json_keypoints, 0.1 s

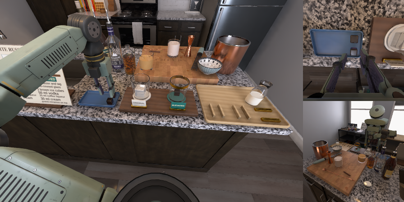R 629 241 79, 0 0 -100, 4 -100 0, 36. Base. Head 5 45. Camera 237 7 427, 71 6 -71, 9 -100 0
{"arm": {"points": [628.7, 240.4, 199.1, 627.7, 268.7, 79.2, 629.7, 212.4, 79.1]}, "base": [0.0, 0.0, 0.000], "head": [0.088, 0.784]}

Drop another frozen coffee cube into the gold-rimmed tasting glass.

{"arm": {"points": [627.7, 240.3, 182.2, 627.2, 268.6, 62.2, 628.2, 212.3, 62.1]}, "base": [0.0, -0.2, 0.000]}
